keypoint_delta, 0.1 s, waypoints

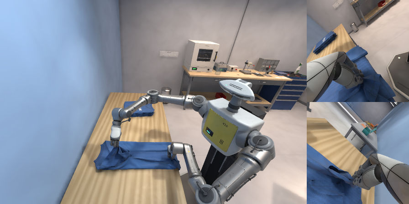R -213 792 714, -13 99 -1, 7 0 -100, 0, tips 17 44 135, 26 56 136, 7 53 137, -11 51 131. L 219 933 739, 0 100 -8, 6 -8 -99, 0, tips 17 -42 135, 26 -53 135, 4 -51 135, -11 -50 131. Base. Camera 963, 4 50 86, 100 -7 0

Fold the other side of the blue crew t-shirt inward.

R499516523498501500498501500t502516494i497489496m500493497r500500500 L501500499499500501499500501t505466484i493519490m502509495r500500500 B500499500
